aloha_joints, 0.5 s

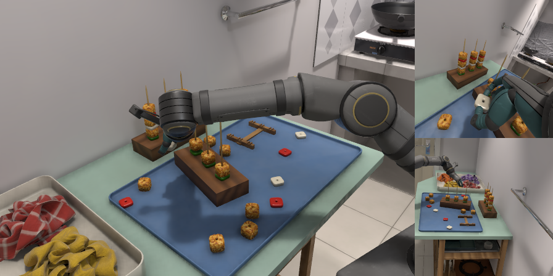R joints -34 46 30 55 -67 80 130, 539 356 125, 39 26 -88, 56 -83 1, 14, tips 15 20 91, 15 56 92, 5 38 52. Torso joints 384. Base. Camera -141 634 578, 75 -42 -51, -51 -86 -5
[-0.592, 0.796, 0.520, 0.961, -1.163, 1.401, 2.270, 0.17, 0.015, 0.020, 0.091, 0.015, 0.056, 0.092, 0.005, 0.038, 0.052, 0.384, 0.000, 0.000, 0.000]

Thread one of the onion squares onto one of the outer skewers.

[-0.269, 0.604, 0.732, 0.970, -1.015, 1.198, 1.664, 0.00, 0.015, 0.026, 0.088, 0.016, 0.048, 0.088, 0.005, 0.038, 0.052, 0.384, 0.000, 0.000, 0.000]
